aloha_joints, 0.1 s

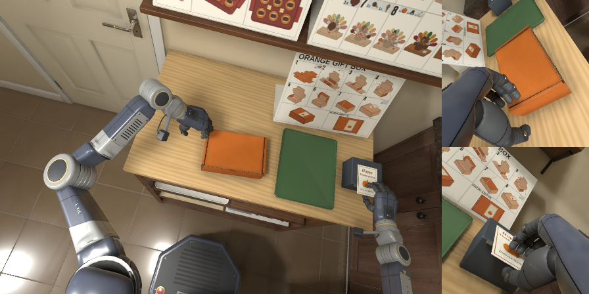R joints 98 77 -109 84 4 9 71, 522 -506 991, 59 1 -81, 81 1 59, 28, tips 15 25 125, 21 68 125, 4 69 125, -12 70 122, -27 71 109. L joints 41 81 -71 73 101 -82 -49, 544 156 1069, -1 5 -100, -19 98 5, 43, tips 15 -18 124, 21 -76 125, 4 -76 125, -12 -76 122, -28 -79 109. Torso joints 633. Base. Camera 207 63 1876, 36 -1 -93, 23 -97 9
[0.709, 1.413, -1.240, 1.272, 1.763, -1.436, -0.849, 0.44, 0.015, -0.018, 0.124, 0.021, -0.076, 0.125, 0.004, -0.076, 0.125, -0.012, -0.076, 0.122, -0.028, -0.079, 0.109, 1.702, 1.341, -1.902, 1.474, 0.062, 0.164, 1.245, 0.29, 0.015, 0.025, 0.125, 0.021, 0.068, 0.125, 0.004, 0.069, 0.125, -0.012, 0.070, 0.122, -0.027, 0.071, 0.109, 0.633, 0.000, 0.000, 0.000]

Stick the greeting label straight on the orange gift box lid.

[0.708, 1.413, -1.240, 1.271, 1.763, -1.436, -0.850, 0.45, 0.015, -0.018, 0.124, 0.021, -0.076, 0.125, 0.004, -0.076, 0.125, -0.012, -0.076, 0.122, -0.028, -0.079, 0.109, 1.701, 1.341, -1.901, 1.474, 0.062, 0.162, 1.245, 0.27, 0.015, 0.028, 0.125, 0.021, 0.066, 0.125, 0.004, 0.066, 0.125, -0.012, 0.066, 0.122, -0.027, 0.069, 0.109, 0.633, 0.000, 0.000, 0.000]
